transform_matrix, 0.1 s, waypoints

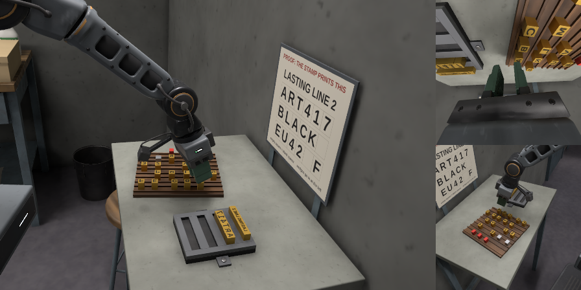R 553 182 933, 31 10 -95, -37 93 -3, 23. Camera 512 -533 1369, 9 89 -45, 99 -6 8
matrix: -0.875 -0.372 0.310 0.553 -0.359 0.928 0.098 0.182 -0.324 -0.025 -0.946 0.933; gripper: 0.023

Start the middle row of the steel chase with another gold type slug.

matrix: -0.919 -0.075 0.387 0.542 -0.068 0.997 0.032 0.199 -0.388 0.003 -0.922 0.930
